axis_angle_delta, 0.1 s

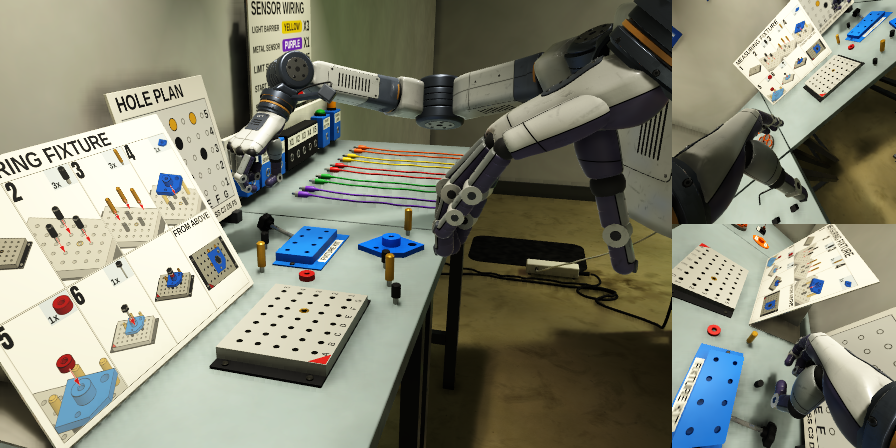R 624 -314 109, 0 0 -100, 66 75 0, 13, tips 17 27 107, 17 67 108, 6 44 74, -10 40 66, -21 39 60. L 397 338 253, 0 0 -100, -87 50 0, 96, tips 15 12 123, 21 -106 124, 4 -106 125, -13 -107 122, -28 -104 102. Base. Camera 574 743 415, -7 -94 -33, -100 8 -1

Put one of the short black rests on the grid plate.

right position: 0.0 -0.1 -4.2; rotation: -0.06 0.03 -1.00 0.2; gripper: 1.4; thumb: -0.1 0.0 0.0; index: 0.0 0.0 0.0; middle: 0.0 0.0 0.0; little: 0.0 0.0 0.0
left position: 0.0 0.0 0.0
